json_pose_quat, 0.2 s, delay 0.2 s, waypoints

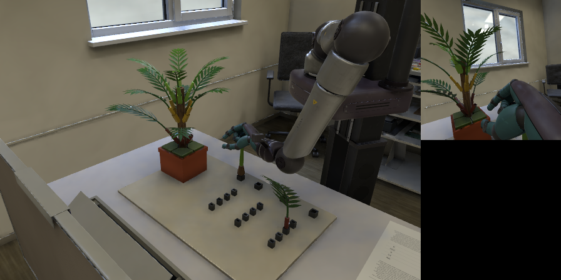R 386 0 206, 66 -57 -49, -29 -79 54, 9, tips 15 30 125, 15 64 126, 6 43 74, -10 40 66, -21 39 60. Base. Camera 666 879 673, -22 -86 -45, -97 25 -1
{"arm": {"position": [0.386, 0.000, 0.206], "rotation": [0.322, 0.862, -0.024, 0.391], "gripper": 0.009, "thumb": [0.015, 0.030, 0.125], "index": [0.015, 0.064, 0.126], "middle": [0.006, 0.043, 0.074], "ring": [-0.010, 0.040, 0.066], "little": [-0.021, 0.039, 0.060]}, "base": [0.000, 0.000, 0.000]}

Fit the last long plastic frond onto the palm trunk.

{"arm": {"position": [0.300, 0.106, 0.186], "rotation": [0.322, 0.867, -0.073, 0.373], "thumb": [0.015, 0.030, 0.124], "index": [0.015, 0.064, 0.125], "ring": [-0.010, 0.041, 0.066], "little": [-0.022, 0.039, 0.059]}, "base": [0.000, -0.001, -0.001]}
